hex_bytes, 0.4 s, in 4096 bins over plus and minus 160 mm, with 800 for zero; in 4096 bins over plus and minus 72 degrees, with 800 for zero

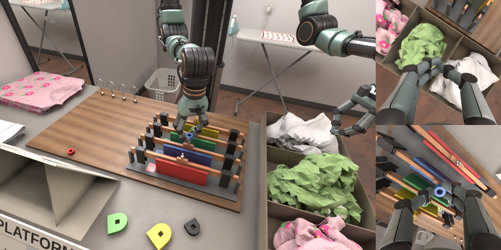R 35 421 454, 0 100 0, -92 0 -39, 12, tips 0 -15 145, 12 14 146, -12 15 146. L 456 351 424, -41 91 -10, -23 0 97, 0, tips 0 6 144, 12 -3 146, -12 -3 146. Base. Camera 1397, 4 64 76, 100 -6 0

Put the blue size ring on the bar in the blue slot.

7FD7F5880800800800FEE800800800800800800800800800800800800800800800FFF800800800800800800800800800800800800
